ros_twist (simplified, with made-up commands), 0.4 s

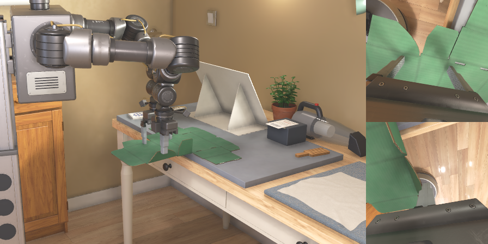R 445 -84 76, 0 -1 -100, 27 -96 1, 0. L 484 154 39, 0 0 -100, 96 27 0, 109. Base. Camera -52 -1805 733, 30 91 -29, 95 -31 1

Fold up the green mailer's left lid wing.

right_twist: {linear: {x: 0.009, y: 0.119, z: -0.006}, angular: {x: 0.00, y: 0.00, z: 0.00}}
right_gripper: {position: 0.000}
left_twist: {linear: {x: 0.000, y: 0.000, z: 0.000}, angular: {x: 0.00, y: 0.00, z: 0.00}}
left_gripper: {position: 0.110}
cmd_vel: {linear: {x: 0.000, y: 0.000}, angular: {z: 0.000}}
